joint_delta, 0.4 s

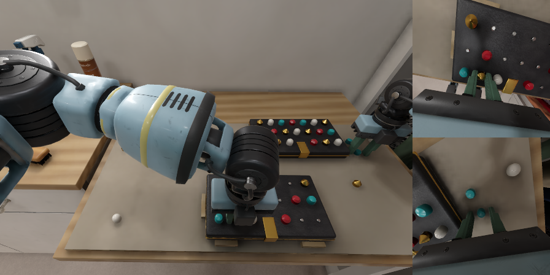R joints 96 56 -71 70 -100 89 -158, 565 -478 25, 0 1 -100, -17 -98 -1, 34. L joints 121 2 -102 107 -86 77 -77, 346 -65 58, 0 0 -100, -2 -100 0, 18. Torso joints 426. Base. Head 0 46. Camera 184 0 477, 70 0 -72, 0 -100 0

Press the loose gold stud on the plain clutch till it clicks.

R500500500501500500500466 L499501498502498498501515
